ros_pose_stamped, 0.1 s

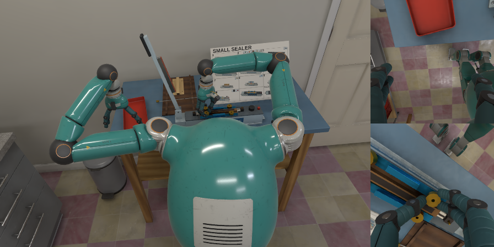R 351 59 97, -1 1 -100, -71 71 1, 15, tips 0 -17 145, 12 16 146, -12 14 146. L 183 404 174, 0 0 -100, 0 -100 0, 126, tips 0 75 145, 12 -74 147, -12 -74 147. Base. Camera -554 28 826, 74 11 -66, 8 -99 -8
right_pose: {position: {x: 0.3514, y: 0.0591, z: 0.0968}, orientation: {x: 0.382, y: -0.924, z: -0.005, w: 0.003}}
right_gripper: {position: 0.0153}
right_thumb: {thumb_x: 0.0000, thumb_y: -0.0171, thumb_z: 0.1454}
right_index: {index_x: 0.0115, index_y: 0.0161, index_z: 0.1462}
right_middle: {middle_x: -0.0115, middle_y: 0.0145, middle_z: 0.1464}
left_pose: {position: {x: 0.1832, y: 0.4040, z: 0.1736}, orientation: {x: 1.000, y: 0.000, z: 0.000, w: 0.000}}
left_gripper: {position: 0.1261}
left_thumb: {thumb_x: 0.0000, thumb_y: 0.0751, thumb_z: 0.1455}
left_index: {index_x: 0.0115, index_y: -0.0740, index_z: 0.1466}
left_middle: {middle_x: -0.0115, middle_y: -0.0740, middle_z: 0.1466}
base: {forward: 0.0000, left: 0.0000, turn_left: 0.000}

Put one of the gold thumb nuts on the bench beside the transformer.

right_pose: {position: {x: 0.3535, y: 0.0577, z: 0.1002}, orientation: {x: 0.375, y: -0.927, z: -0.005, w: 0.003}}
right_gripper: {position: 0.0007}
right_thumb: {thumb_x: 0.0000, thumb_y: -0.0044, thumb_z: 0.1405}
right_index: {index_x: 0.0115, index_y: 0.0071, index_z: 0.1433}
right_middle: {middle_x: -0.0115, middle_y: 0.0049, middle_z: 0.1427}
base: {forward: 0.0000, left: 0.0002, turn_left: 0.000}
